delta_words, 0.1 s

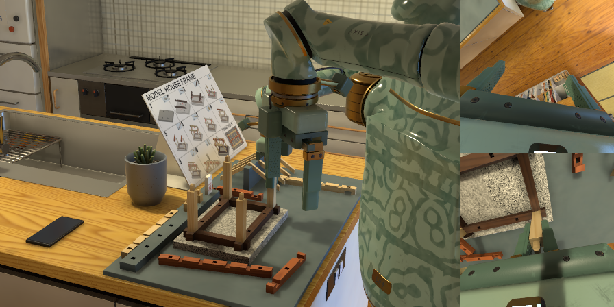R 108 615 1477, 1 100 0, 40 0 92, 17. L 87 353 837, 0 100 0, 35 0 -94, 110. Base. Camera 732, 0 34 94, 100 -1 0

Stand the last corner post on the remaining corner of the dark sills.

R right 1 tipaway 0 open 14 L right 0 B500500500
